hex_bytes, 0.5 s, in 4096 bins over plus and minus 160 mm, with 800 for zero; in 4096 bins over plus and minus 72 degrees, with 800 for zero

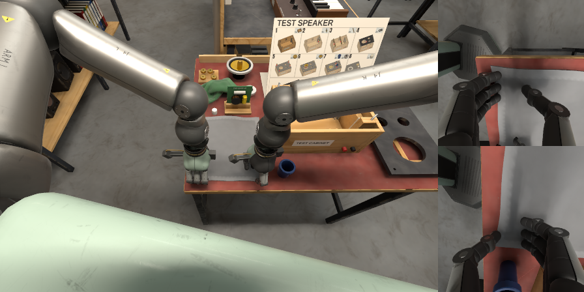R 123 585 264, 0 100 0, -21 -1 98, 34, tips 0 -27 145, 23 25 147, 0 25 146, -23 25 146. L -63 585 269, -1 100 0, 6 0 100, 35, tips 0 28 145, 23 -25 146, 0 -25 146, -23 -25 147. Base. Camera 1405, 0 85 53, 100 0 0

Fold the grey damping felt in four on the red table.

7FE805803800800800CF680084E7FD8007AA7FB8007AA7FB8007A97F97FF8037D1800800800CDF8007BB7FD8008627F38008627F48008617F7800800800
